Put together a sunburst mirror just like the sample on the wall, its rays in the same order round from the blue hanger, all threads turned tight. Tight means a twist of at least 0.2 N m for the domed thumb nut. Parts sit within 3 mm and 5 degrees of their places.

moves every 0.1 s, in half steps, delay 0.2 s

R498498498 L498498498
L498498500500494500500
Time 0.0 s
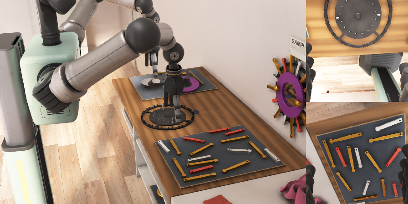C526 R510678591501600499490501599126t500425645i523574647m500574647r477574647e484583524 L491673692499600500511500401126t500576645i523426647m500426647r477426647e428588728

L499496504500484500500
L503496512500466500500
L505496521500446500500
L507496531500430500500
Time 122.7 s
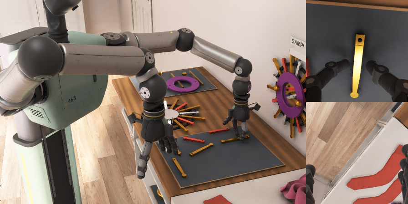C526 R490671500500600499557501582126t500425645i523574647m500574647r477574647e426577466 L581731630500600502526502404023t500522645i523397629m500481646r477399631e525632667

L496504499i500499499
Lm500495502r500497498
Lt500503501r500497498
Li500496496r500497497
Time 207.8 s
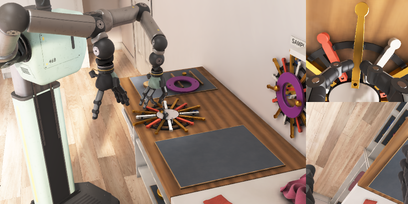C526 R449671591500600499565501576126t500425645i523574647m500574647r477574647e382577564 L495729718498600500590502543007t500513644i523413640m500488646r477413640e478627782

Li500491493r500491493
Lr500497497
hold
hold
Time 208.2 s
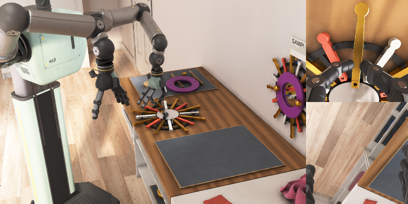C526 R449671591500600499565501576126t500425645i523574647m500574647r477574647e382577564 L495729718498600500590502543007t500513644i523402633m500488646r477404635e478627782

L497500503502500500500
L497502505504498501500
L497504503
L498506500
L498508500
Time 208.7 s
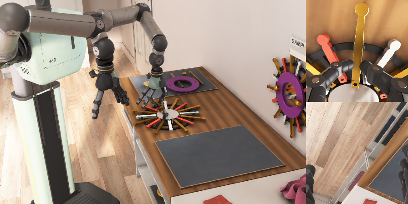C526 R449671592500600499565501576126t500425645i523574647m500574647r477574647e382577564 L495729719498600500590502543007t500513644i523400631m500488646r477405636e479627782

L498508500
L498508500
L498506500
L498504500
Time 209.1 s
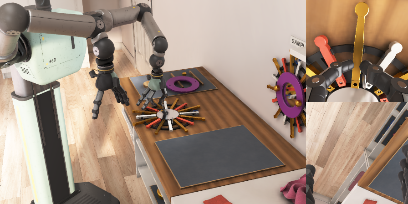C526 R449671592500600499565501576126t500425645i523574647m500574647r477574647e382577564 L495731719497600501590502544007t500513644i523400631m500488646r477405636e480627781

hold
hold
L496502501
hold
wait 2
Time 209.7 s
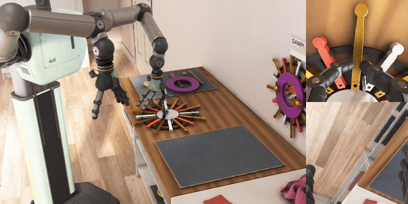C526 R448671591500600499565501576126t500425645i523574647m500574647r477574647e382577564 L495732719497600501590502544007t500513644i523400631m500488646r477405636e480627781

hold
hold
L498502498
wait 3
L498496500
L498492500
L498486500
L498482500
L496484499
